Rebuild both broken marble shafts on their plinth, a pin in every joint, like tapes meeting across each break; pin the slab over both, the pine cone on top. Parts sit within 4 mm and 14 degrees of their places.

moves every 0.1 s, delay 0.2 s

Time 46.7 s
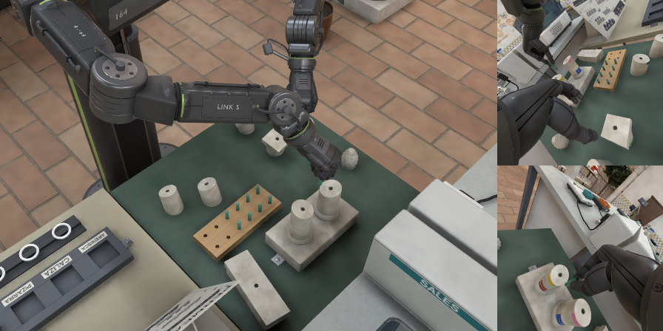C550 R548722429502600499592498462000t513528605i514544606m506538553r491536547l482535542e451660428 L530733487485599499491499600061t513498605i520424605m505424606r492466555l482467550e545664577

L495523562500505504500
L495524557500504503500
Rt503512496 L496525549
R498500500 L496522536
L496518524501501501500
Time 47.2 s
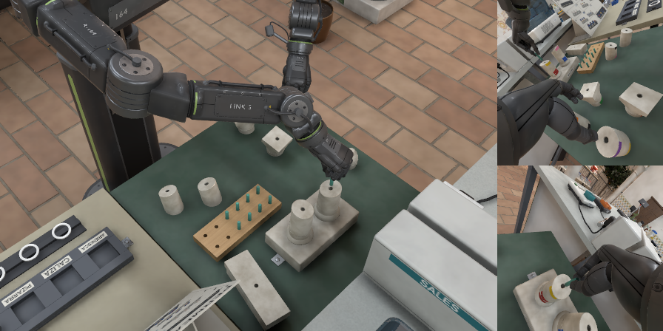C550 R550724429503600499592497462000t513528605i514544606m506538553r491536547l482535542e454661431 L529742510481598500497499600061t513498605i520424605m505424606r492466555l482467550e538663598

L497511513
hold
hold
hold
hold
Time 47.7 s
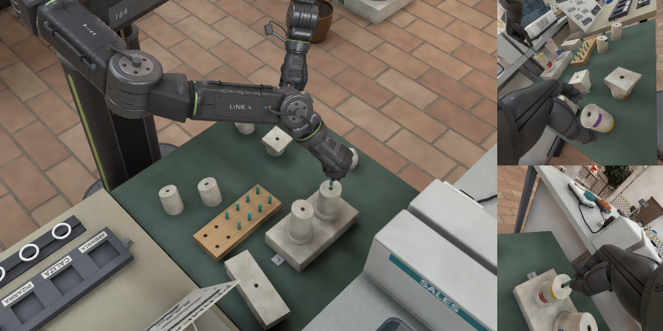C550 R550724429503600499592497462000t514529605i514544606m506538553r491536547l482535542e454662431 L528747516480598501497498600061t513498605i520424605m505424606r492466555l482467550e537663601

hold
R498499499 L498499498
hold
R497499499 L498500498
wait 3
R499500500 L498499499
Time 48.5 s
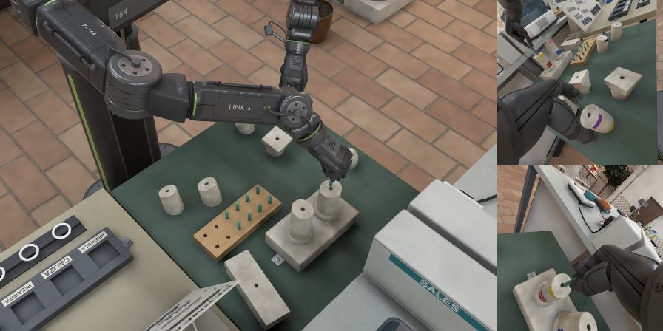C550 R550724429503600499592497462000t514529605i514544606m506538553r491536547l482535542e453661431 L528747515480598501497498600061t513498605i520424605m505424606r492466555l482467550e537664601

R500501500501500500500 L498500499500499500500
R501502500502499500500 L498502498500498500500e502500497
R500504500 L497504499e503499495
R499505500501500500500 L497505499e502502495
R498506500 L497505500e501503496
R498506501t500512496i501494497 L498506500e501503497
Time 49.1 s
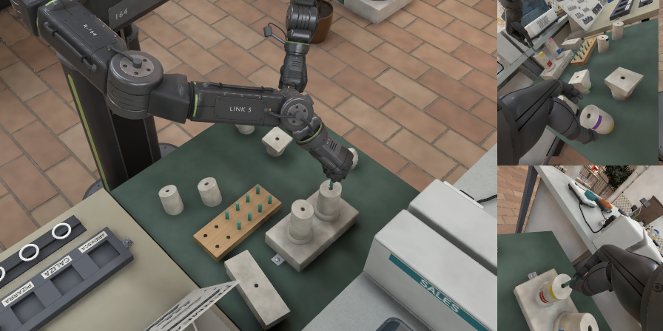C550 R550725429503600501593498462000t514529605i514544606m506538553r491536547l482535542e454663432 L527748515480598501496498600061t513498605i520424605m505424606r492466555l482467550e538664599

R498506501 L498506500
R499506500 L497506500
R499506500 L497505500
R499506500 L497505500
R498506500 L497506500
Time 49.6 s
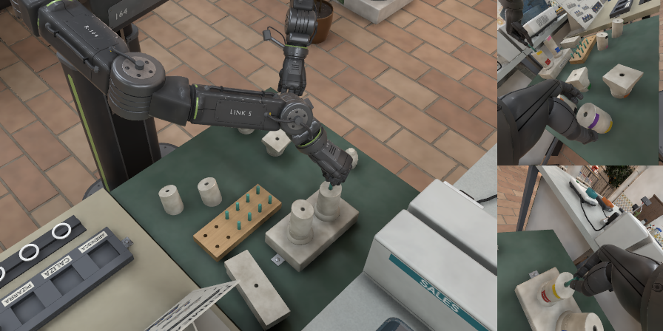C550 R550728429503600501592498462000t513529604i514544606m506538553r491536547l482535542e455664433 L527751515480598501496498600061t513498605i520424605m505424606r492466555l482467550e538665599

R498506500 L497506500
R498506500 L497506500
R498505500 L497505500
R498503500 L497505500
L498505500
